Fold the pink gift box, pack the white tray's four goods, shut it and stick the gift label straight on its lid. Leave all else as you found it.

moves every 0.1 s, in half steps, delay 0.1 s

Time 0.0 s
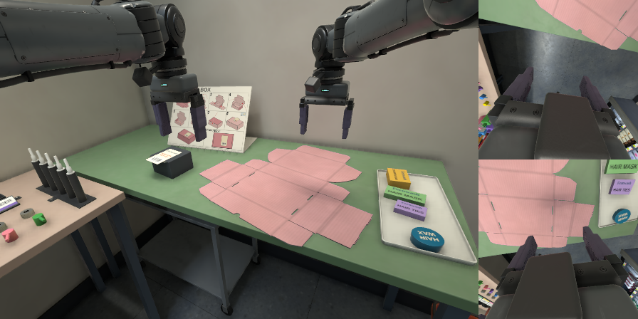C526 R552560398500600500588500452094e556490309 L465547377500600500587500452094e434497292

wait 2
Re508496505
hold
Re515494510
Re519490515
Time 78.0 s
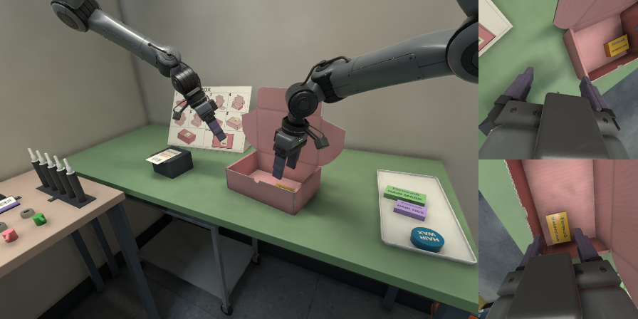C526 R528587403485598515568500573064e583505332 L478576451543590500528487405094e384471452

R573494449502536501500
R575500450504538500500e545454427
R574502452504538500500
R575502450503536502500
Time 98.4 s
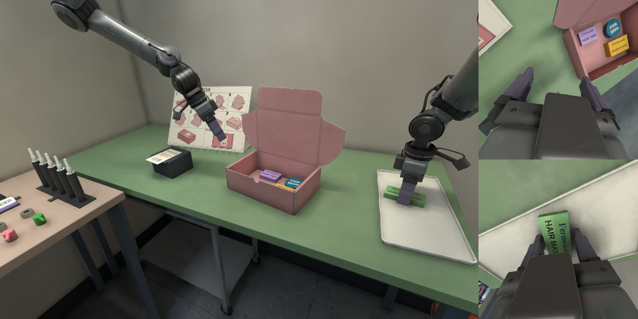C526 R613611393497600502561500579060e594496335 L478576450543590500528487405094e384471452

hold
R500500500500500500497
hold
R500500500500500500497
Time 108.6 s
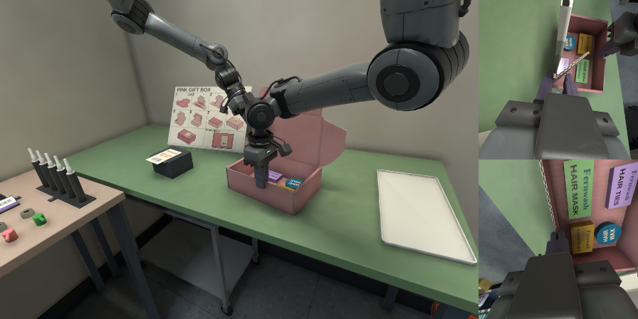C526 R510598399500600500565500576003e562514341 L513571449547577457433500426025e419475463

hold
hold
hold
hold
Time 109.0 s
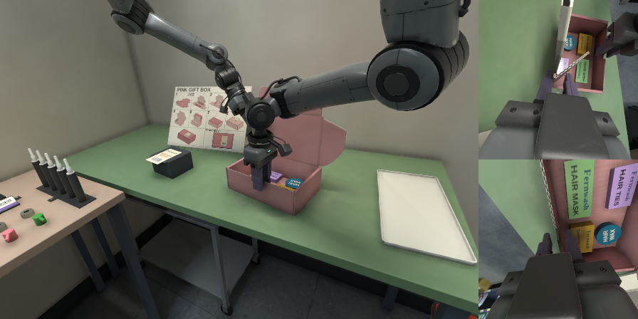C526 R510598399500600500564500577030e562514341 L513571449547577457433500426025e419475463

hold
R505480496 L500500500500500500490
R515442491502500501500 L500500500500500500490
R536432481506496506470 L502500501500498500490
R564452470508492510500
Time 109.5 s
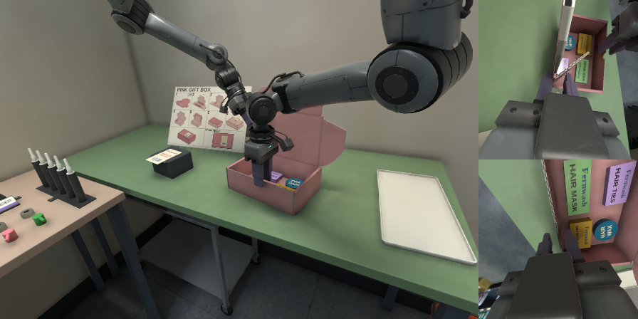C526 R512591398499600501564500577030e561515338 L513571449547577457433500426025e419475463

R584470461511492512500 L503500499500500500490
R587478461513492513500 L503500499500500500492
R584480461512490515500 L503500499500500500493
R583480463514490516500 L500500500501500498495
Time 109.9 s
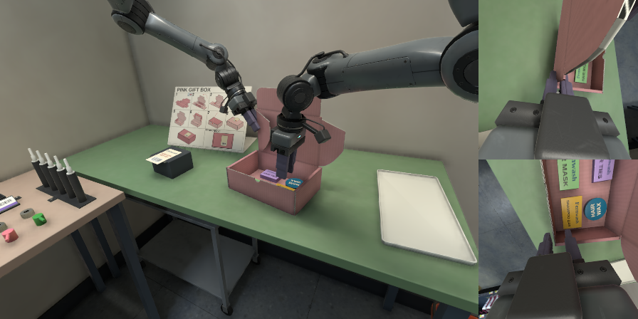C526 R528583390491599509559499581020e579507322 L513571449547577457433499426009e420475463

R586478470514490516500
R588478481513488520500
R588478500511486524500
R588476514510484525500
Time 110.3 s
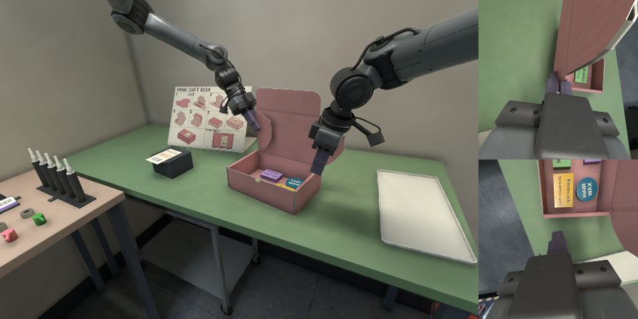C526 R546579383477596517552498585000e596490306 L513571449548577457433500426007e419475463

R583476530510484525500
R580480542508486524500
R571484555506488520500
R560490569505490515500
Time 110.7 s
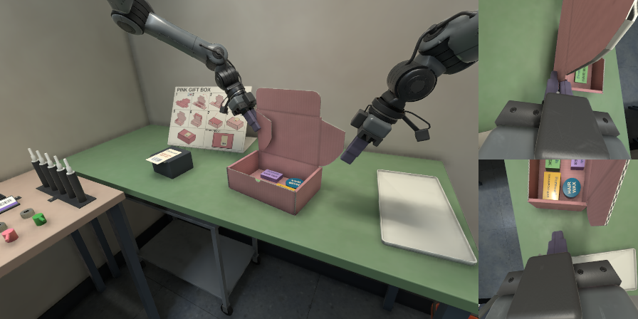C526 R566574388458588520542500591000e603481308 L513571449548577457433500426007e419475463

R539494561503492509500
R515498529501496506500
R502500504
hold
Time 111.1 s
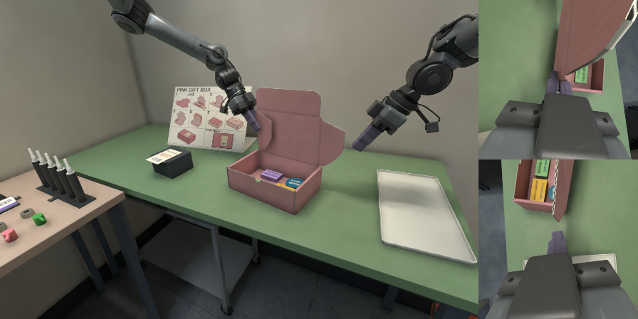C526 R575572400449584520537500593000e604484319 L513571449548577457433500426007e419475463

hold
hold
R488502504500502500500
R475502510500504500500 L500498500
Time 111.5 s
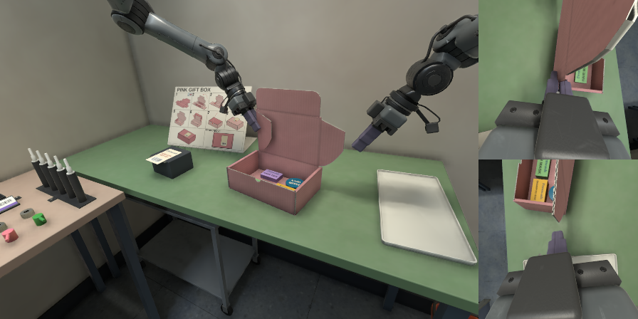C526 R575572399449584520537500593000e604484319 L513571449548577457433500426007e419475463

R471502508
R473500502
R470500491
R460502484500502500500 L503498499500500500500
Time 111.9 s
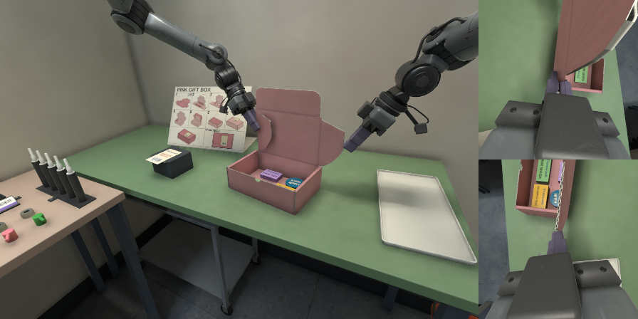C526 R569572400450584521539500592000e603486318 L513571449548577457433500426007e419475463

R450502482502508501500
R440502485502516501500
R430502498502524501500
R428502513502530501500
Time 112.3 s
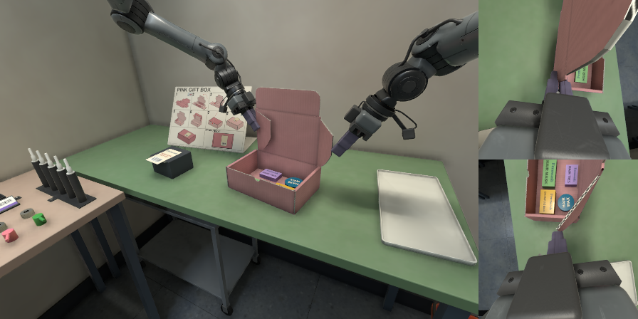C526 R558573396452584524546501589000e601486312 L512571450547577457433500426007e419475463

R436500526502532501500
R448500529502530501500 L502500494501500498500
R464506512502518501500 L494502487511500490500
R477514492 L486504481522500481500
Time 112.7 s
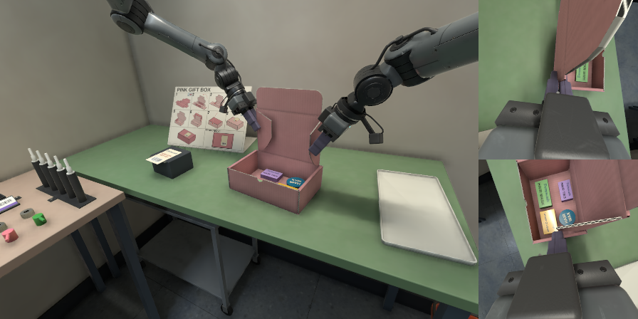C526 R546573401458584535565500576000e595492308 L513571449549577458433502426007e419475463

R483520482 L484506478527500477500
R484524480 L485506479528500478500e442504479
R486524481 L485508479528500478500e447506478
R486524484 L484512480528500475500e451514473
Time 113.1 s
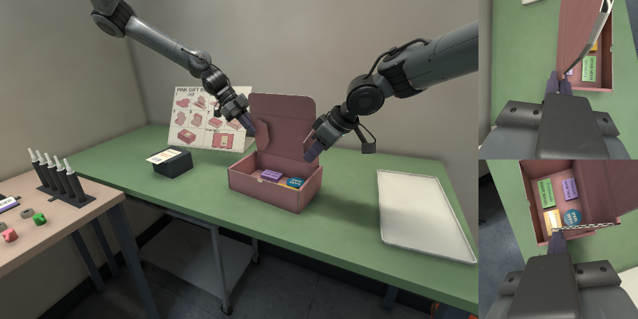C526 R542578398459584536565500576000e592493306 L509572445561575474435528429007e406476460

R488526485 L482514479527500477500
R491520485498500499540 L482518479527498477500
R505486474490500489540 L483520482527500477500
R517450463482500479540 L485524483526500478500
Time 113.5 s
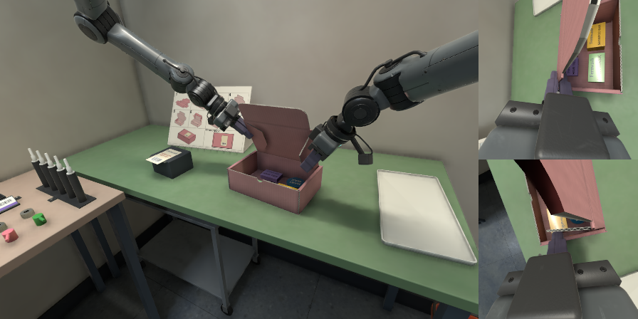C526 R540582394460585534565501576000e590494304 L506574441575565488443553437007e396480454

R517434466478500474540 L487526487527498477500
R502434471477500473540 L488526490528498478500
R489434476475500472528e508516572 L488528490528500478500
R478436486480500473500e505522610 L490526494527500480500
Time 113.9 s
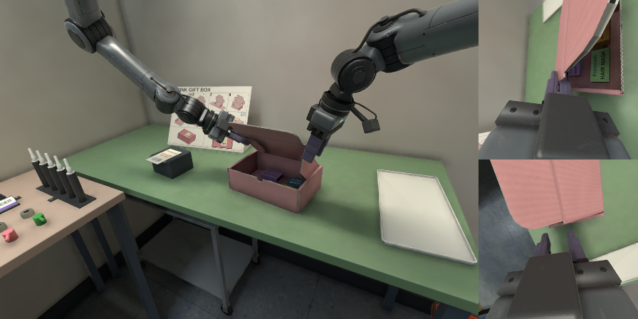C526 R541568386476595519565501576043e595491307 L503578437585553500454573450007e392486446

R462450504492500478500e501518617 L493516496518500487500
R444466516504500486500e501502620
R431474527508500491500e505484644
R420484539508500491500e488472678
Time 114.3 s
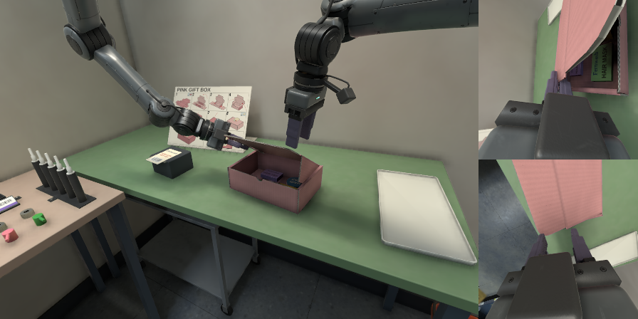C526 R531558388490598516566494575050e596494330 L502581436589546505460582458006e393491442

R414494549508500491500e457464696
R409500553508498491500e430456690
R412504553511500490500e405454670
R410504551511500490500e389454643
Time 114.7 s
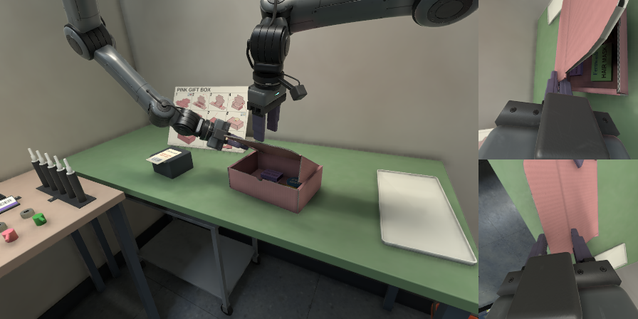C526 R512557399497597523564484575050e589487371 L502581436589546505460581458006e393491442

R407508545507500493500e378454616
R404520527506500494500e372460592
R414536504505500496500e379470563
R444548488504500498500e419490529
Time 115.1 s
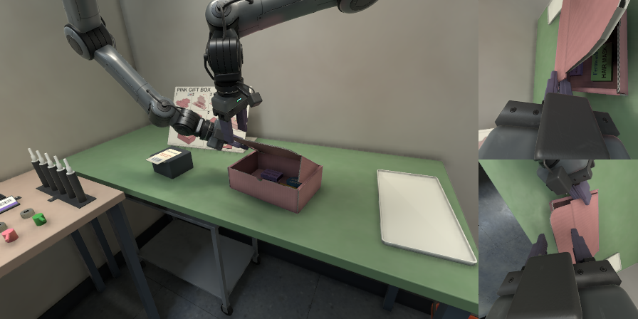C526 R491561408503595530563475573050e563477398 L502581437589546505460581458006e393491442

R473556483e466520494
R488564485e496540476
R495566492e507538474
R507564507e523534472
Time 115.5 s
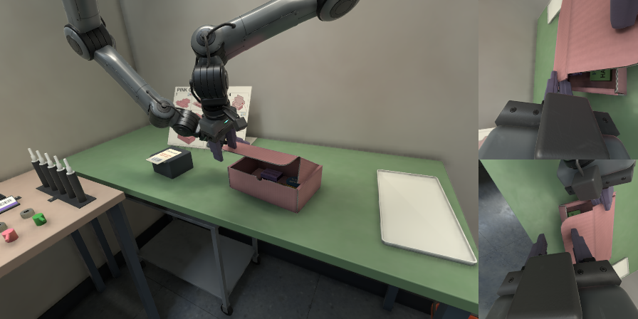C526 R486574405504595531563473573050e551480400 L502581437589546505460582458007e393491442

R519556522e532518480
R532544535
R533534538 L500500500499500497500
R519536519 L495512497512500489500
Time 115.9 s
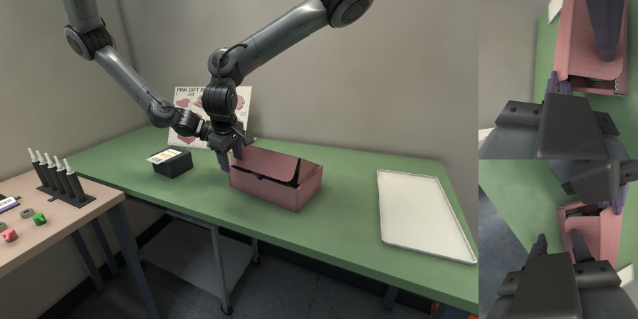C526 R490584411504595531563473573049e555483396 L502581437589545506461582459007e393491441

R500540496 L489522491522500481500
R490540482e493528481 L488528485526500478500
R489530481497500498500e493534474 L490526489525500480500
R495504478490504489500 L494516491
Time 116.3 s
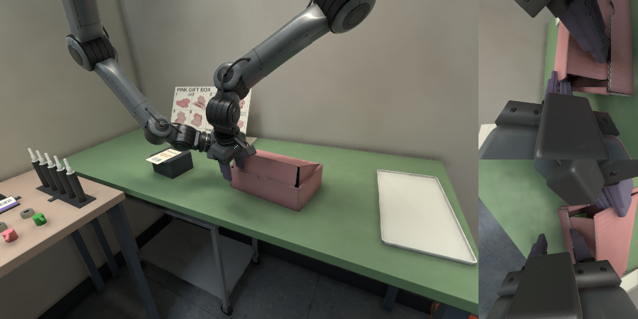C526 R490592410504595530563474573050e555486394 L501585436595530512474593473007e396498435

R498478473484506485500 L494510494504500498500
R503454476480506490500e484506499
R516440479478504498500e509486513
R529438495480502506500e542466520
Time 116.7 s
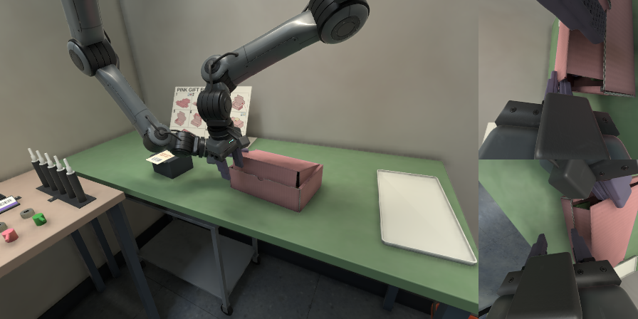C526 R490586405512598518564479574050e551491391 L501586435596526513477594476006e398501431

R540448509480500513500e564450522
R544474521479500515500e570456509
R537496524481500514500e558476495
R521502516489500510500
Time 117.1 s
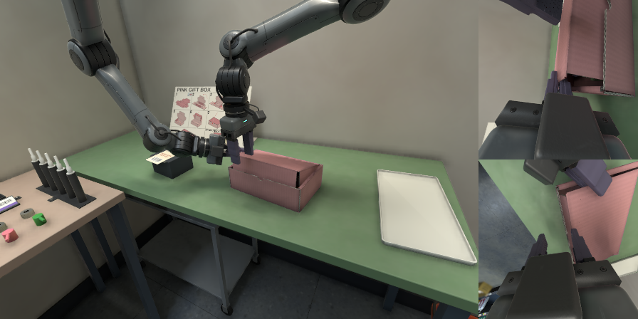C526 R499577407503600503565496576050e563482394 L501586435596527513477594476006e398501431

hold
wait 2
L497504501500500500515
hold
hold
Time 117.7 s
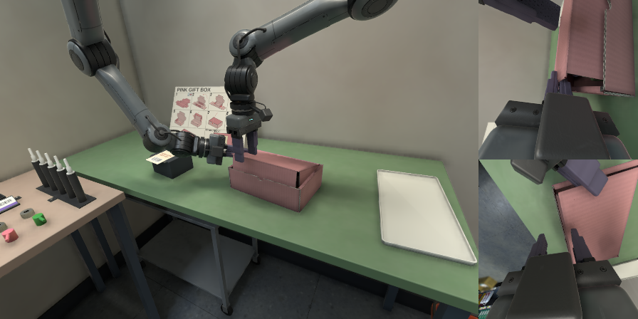C526 R500578408500600500565500576050e567481393 L501586435596526513477594476006e398501431

hold
hold
hold
L492498502
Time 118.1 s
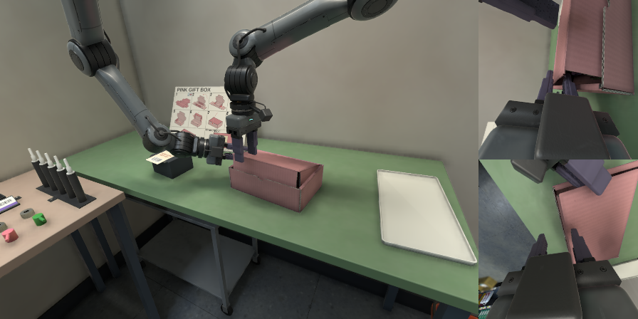C526 R500578408500600500565500576050e567481393 L501587435596527513477594476022e398502431

L463492510
L436490518
L428488520
R500510500500498500500 L430486517502498501500e461472508
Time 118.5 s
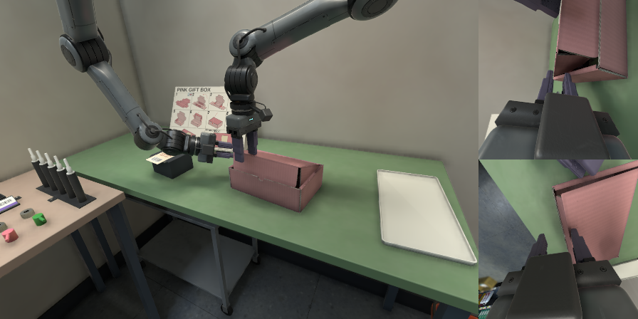C526 R500578408500600500565500576050e567481393 L491585438595527513477594476021e393499432

R503540499500492500500 L424486508504490500500
R502562501500488500500 L415488500504482500500
R499562497 L412490493506478502500
R499548497 L414488497508476503500
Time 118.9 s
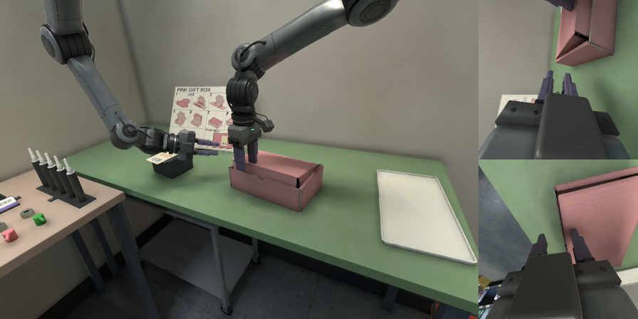C526 R500587408500600500561500579049e566484392 L474582439594527523478595476021e383493431

R500530500 L415486500507476500500
R500518500 L413488499507476500500
R500514500 L412488496506476502500
R503500502500500500540 L412490496506478502500
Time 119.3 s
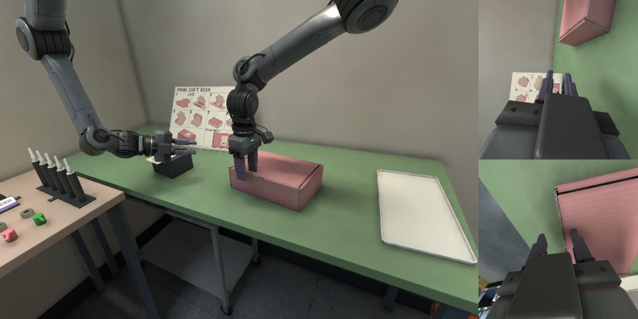C526 R500593408500600500561500579050e563487391 L454579439587527541481596478021e374490423

R513466506500500500540e518478509 L412498496507478500500
R530444512500500500540e536464514 L414506497507476500500e484510440
R552446519500500500540 L415510495507476500500e481508426
R565458525500500500530 L411510495506476502500e483508420
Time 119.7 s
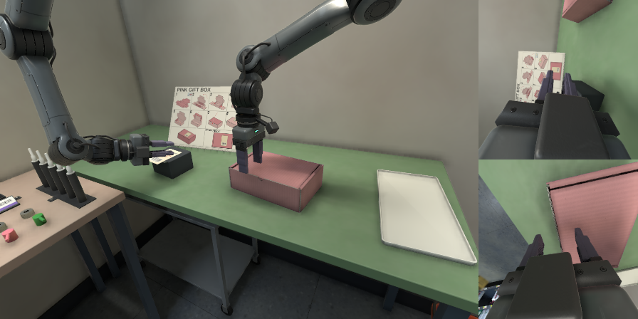C526 R505585410500600500561500580071e567483392 L434579439579525556484597480021e369490413

R569464530 L410510497508476503500e491506418
R570466528 L411510498508478503500e499510416
R572466529 L412510493506478502500e505512418
R562470526 L421508494504478500500e509512427
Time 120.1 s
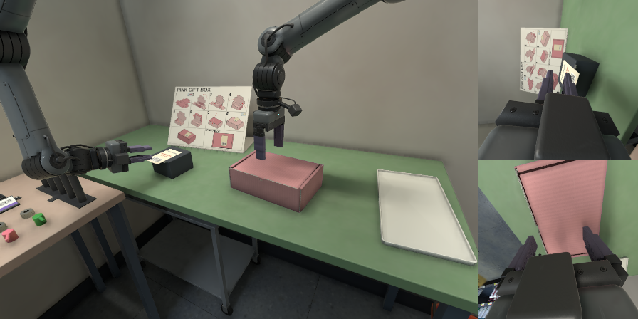C526 R520577416500600500561500580094e580475390 L414581438568522570486597483021e366491395

R535484513 L454504497e508508458
L487502501502496501500e503502488
L500500504
hold
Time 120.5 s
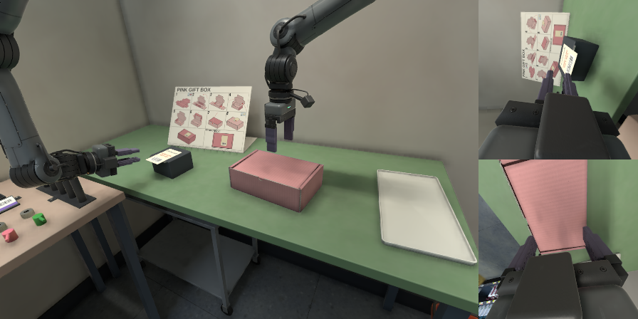C526 R527574418500600500561500580094e586470389 L406582438562521576487598483021e367493386

hold
hold
L502500501
L503500502
hold
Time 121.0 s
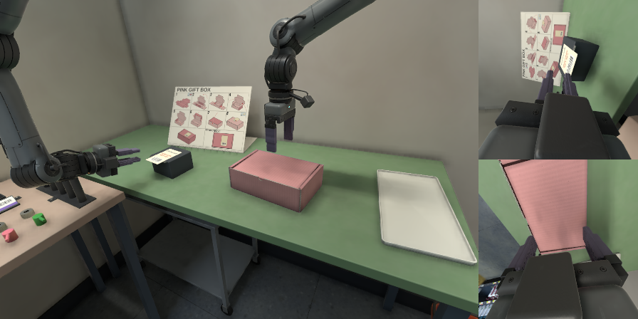C526 R527574418500600500561500580094e586470389 L406582438562521576487598483021e367493386

hold
hold
L506526509505500496500e541538477
L514552519509500494500e589574462
L525554523509500494500e605576473
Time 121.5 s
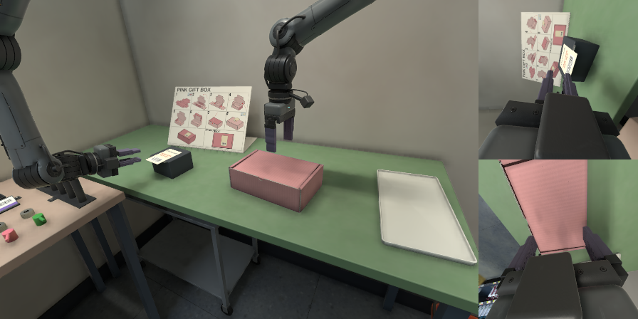C526 R526574418500600500561500580094e586470389 L406584439562519576488598485021e371496384

L525542531508500495500
R498500503 L524524532
L524508530501500498500
L511502516
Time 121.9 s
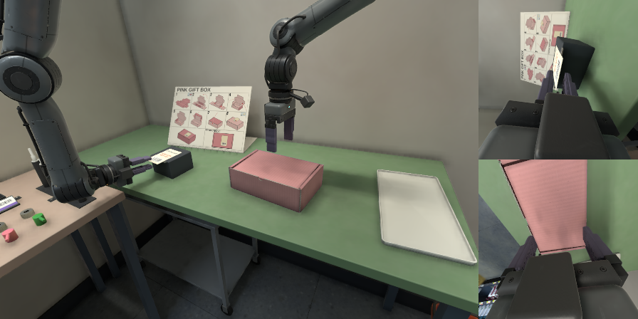C526 R527574418500600500561500580094e585470389 L413593445563512577492599491021e390509381

hold
hold
L499500502500500500478
R500500500 L499500502
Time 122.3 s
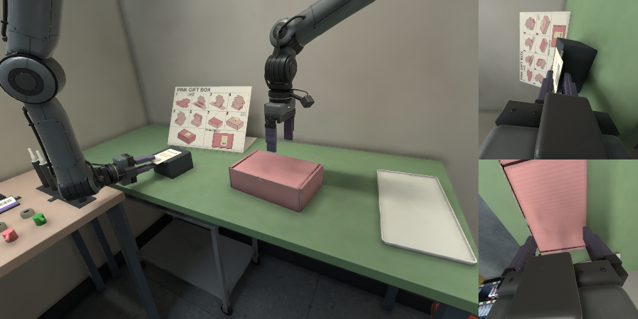C526 R527574418500600500561500580094e585470389 L414594447563512577492599491021e390510383

hold
hold
hold
hold
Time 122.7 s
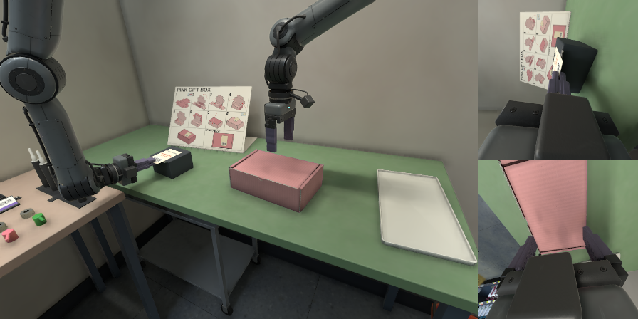C526 R527574418500600500561500580094e585470389 L414594447563512577493599491001e391510383

hold
hold
L500494500500500500500
R500500500500500500460 L500480500504500498500
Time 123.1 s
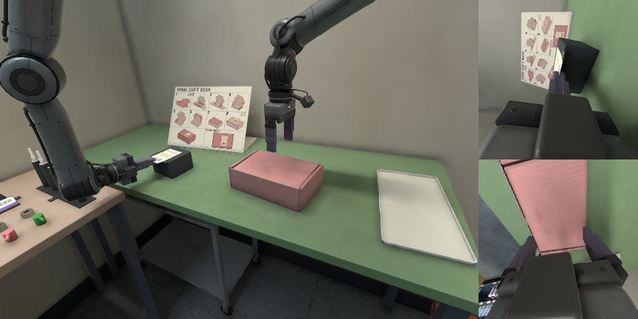C526 R527574418500600500561500580094e585470389 L414593447563511577493599492000e391510382

R500500500500500500460 L508450498508500495500
R500500500500500500460 L523430491508500495500e419450493
L551444476505500496500e436458492
L580474468
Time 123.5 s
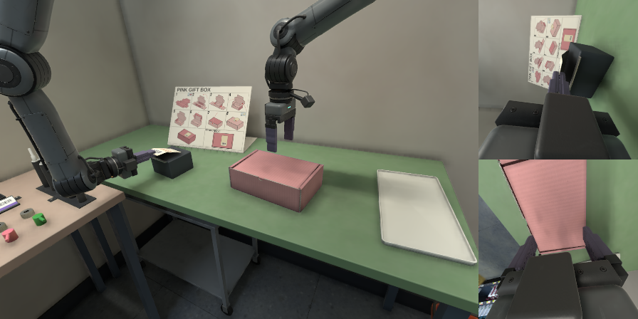C526 R527574418500600500561500580094e586470389 L417583447563506577496600496000e380504382

R506498499498500499460 L597492467
R502498501500500500460 L594498468
R499500502500500500460 L592500468
R501502498500500500462 L594502468
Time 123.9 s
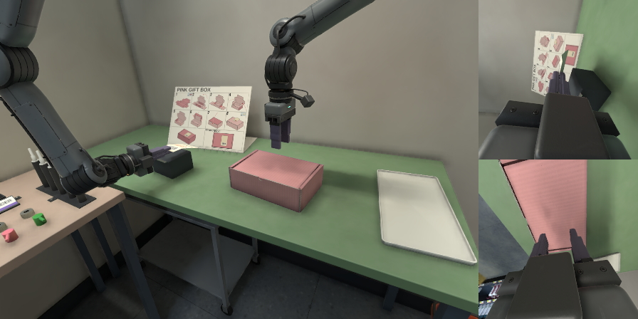C526 R527574418500600500561500580038e585470389 L435580439563504577497600497000e378502381

R500500500 L594502468
L593500467
L593500467
L593502467
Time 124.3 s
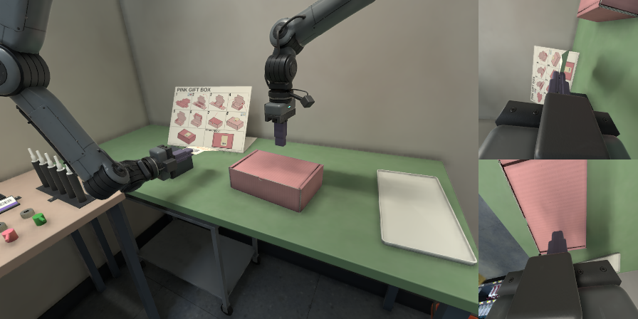C526 R527574418500600500561500580000e585470389 L456580432563504577497600497000e385506378

L593502467
L593500467
L593500467
L593500467
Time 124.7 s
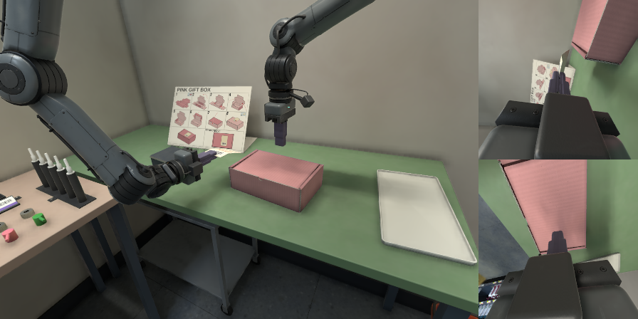C526 R527574418500600500561500580000e585470389 L477580424563504577497600497000e396511374

L593502467500500500500
L594502468
L594500468
L593500467
